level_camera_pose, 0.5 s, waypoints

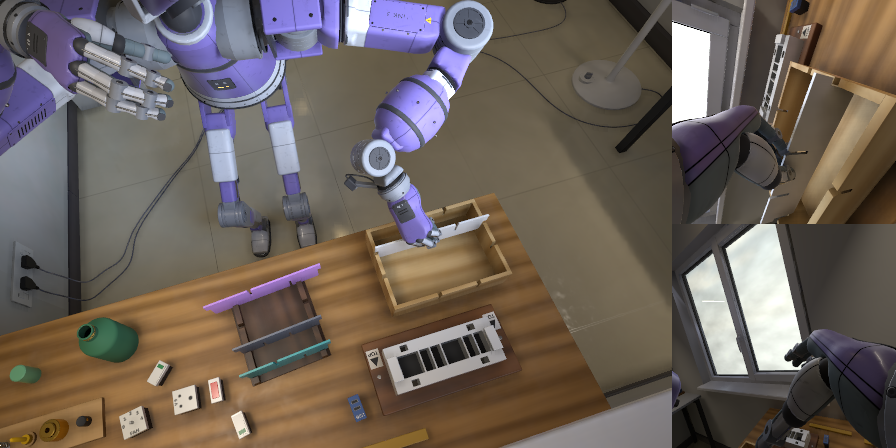R -219 348 371, 85 53 9, 33 -39 -86, 96, tips 15 -12 123, 21 106 124, 4 106 125, -13 107 122. L 162 807 366, 61 78 12, -15 -3 99, 1, tips 15 -37 124, 24 -54 125, 6 -52 126, -10 -42 58. Base. Camera 896, -4 90 44, 100 4 0
R445587343585553509533461414096t500500500i500500500m500500500r500500500 L540702342561578512485497599001t500500500i500500500m500500500r500500500 B500500500

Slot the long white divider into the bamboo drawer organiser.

L541705341561578512485497599000t499495499i500502499m500503498
